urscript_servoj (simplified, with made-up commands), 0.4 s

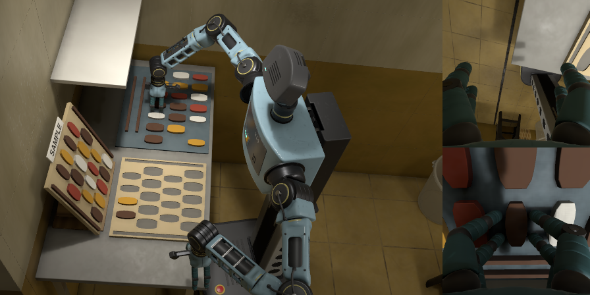R joints 52 83 -93 82 91 -48 -78, 347 -535 24, 0 0 -100, 22 98 0, 35, tips 19 -26 131, 19 25 131, -19 26 131, -19 -25 131. L joints 35 80 -55 136 -110 83 -35, 322 270 171, 0 0 -100, 0 -100 0, 112, tips 19 66 131, 19 -66 131, -19 -66 131, -19 66 131. Torso joints 799. Base. Camera 524 830 1628, -20 -55 -81, -97 20 11
right: servoj([0.8994, 1.4421, -1.6275, 1.4317, 1.5918, -0.8421, -1.3699])
right: rq_move(176)
right: set_thumb([0.019, -0.026, 0.131])
right: set_index([0.019, 0.025, 0.131])
right: set_middle([-0.019, 0.026, 0.131])
right: set_ring([-0.019, -0.025, 0.131])
left: servoj([0.6186, 1.3930, -0.9630, 2.3802, -1.9203, 1.4458, -0.6104])
left: rq_move(0)
left: set_thumb([0.019, 0.066, 0.131])
left: set_index([0.019, -0.066, 0.131])
left: set_middle([-0.019, -0.066, 0.131])
left: set_ring([-0.019, 0.066, 0.131])
set_torso([0.799])
set_base([0.000, 0.000, 0.0000])

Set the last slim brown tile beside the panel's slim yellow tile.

right: servoj([0.8990, 1.4417, -1.6278, 1.4317, 1.5902, -0.8410, -1.3687])
right: rq_move(231)
right: set_thumb([0.019, -0.018, 0.131])
right: set_index([0.019, 0.017, 0.131])
right: set_middle([-0.019, 0.017, 0.131])
right: set_ring([-0.019, -0.017, 0.131])
set_base([0.000, 0.000, -0.0001])
